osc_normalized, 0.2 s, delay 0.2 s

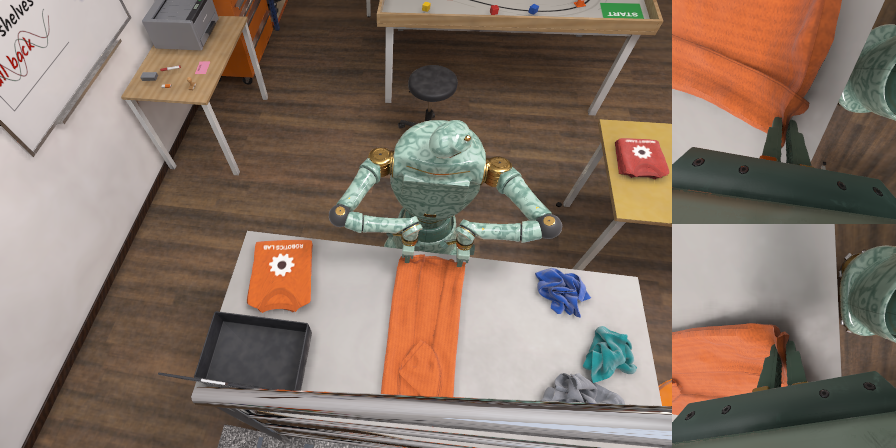R 420 -83 56, 20 0 -98, -98 0 -20, 8. L 411 139 59, 19 1 -98, -98 -1 -19, 8. Base. Camera 1307 -83 1766, -51 -17 -85, -18 98 -9

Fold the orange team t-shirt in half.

[0.000, 0.000, 0.000, -0.003, -0.005, 0.000, 0.85, 0.000, 0.000, 0.000, -0.002, -0.006, -0.001, 0.91, 0.000, 0.000, 0.000]
